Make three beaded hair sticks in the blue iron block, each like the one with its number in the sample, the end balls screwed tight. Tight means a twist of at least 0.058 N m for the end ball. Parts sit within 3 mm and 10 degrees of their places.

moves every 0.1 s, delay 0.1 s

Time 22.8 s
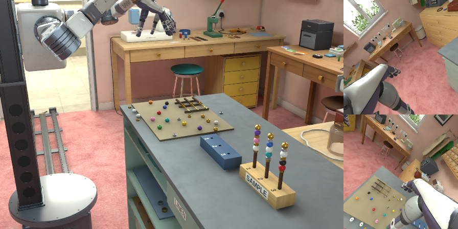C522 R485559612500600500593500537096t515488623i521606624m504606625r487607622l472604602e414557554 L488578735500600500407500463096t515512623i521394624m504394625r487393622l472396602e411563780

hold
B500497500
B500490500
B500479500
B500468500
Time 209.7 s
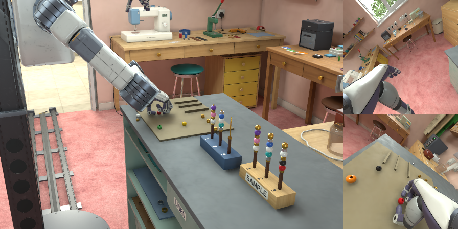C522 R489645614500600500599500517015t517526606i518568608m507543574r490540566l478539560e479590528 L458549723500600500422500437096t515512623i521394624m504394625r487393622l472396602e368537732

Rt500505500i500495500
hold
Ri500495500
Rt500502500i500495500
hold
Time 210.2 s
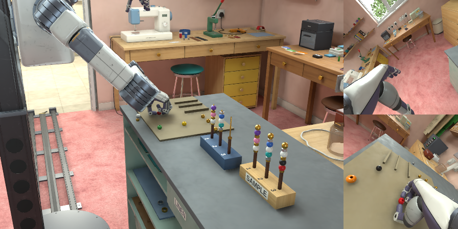C522 R489645614500600500599500517008t517530606i518563607m507543574r490540566l478539560e479590528 L458549723500600500422500437096t515512623i521394624m504394625r487393622l472396602e368537732

Rt500502500i500495500
Rt500499499i500499499
Rt500502498i500498498m500500497r500500497l501501498
hold
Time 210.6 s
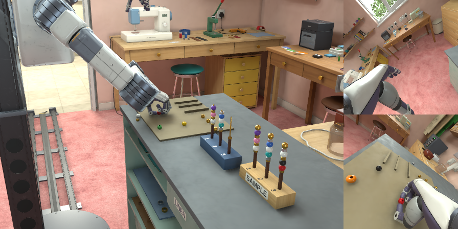C522 R489645614500600500599500517006t517530607i518560608m507543574r490540566l478539560e479590528 L458549723500600500422500437096t515512623i521394624m504394625r487393622l472396602e368537732

Rt501504499i501497499m500500497r500500497l501500497
Rm500500497r500500497l500500498
Rm500500497r500500497l500500498
Ri500496499m500500497r500500497l500500498
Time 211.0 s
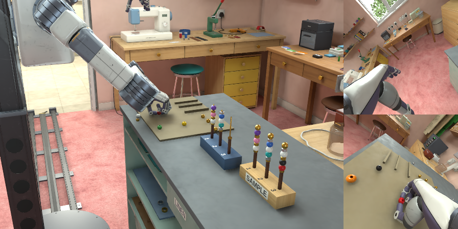C522 R489645614500600500599500517004t518532606i519560607m507543571r490540563l479539557e479590528 L458549723500600500422500437096t515512623i521394624m504394625r487393622l472396602e368537732

Rm500500497r500500497l500501498
R500498500
R500494500m500500497r500501498l500501498
R501486500e506493499
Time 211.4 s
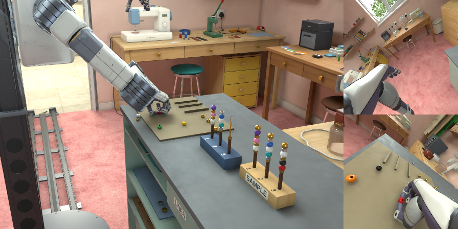C522 R489645614500600500599500517004t518532606i518560607m507543567r490540559l478540554e479590528 L458549723500600500422500437096t515512623i521394624m504394625r487393622l472396602e368537732

R501476499
R505468491t499502499m500501499r500501499
R512466477
R521467463500501500500
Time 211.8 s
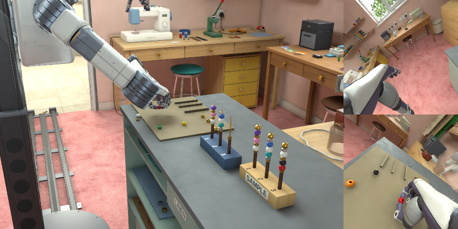C522 R489637613500600500599500517004t518532606i518560607m507544565r490541558l478541553e481587527 L458549723500600500422500437096t515512623i521394624m504394625r487393622l472396602e368537732

R526470454e502470453
R527474452500502500500e499467450
R528475451
R527475451
